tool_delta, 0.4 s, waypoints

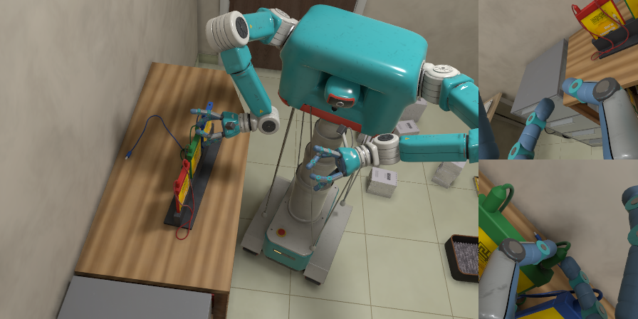R -63 993 916, -98 21 -3, -3 -2 100, 10, tips 0 -11 122, 75 0 121, 0 12 122, -75 0 122. L 255 930 719, -95 21 -23, -24 0 97, 16, tips 0 15 123, 96 0 108, 0 -15 123, -96 0 108. Base. Camera 1196, 5 78 63, 100 -6 0

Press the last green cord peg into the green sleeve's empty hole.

R505501499500497500497t500501501i512500493m500499500r488500493 L500500500t500500500i499500500m500500500r500500500 B500500500
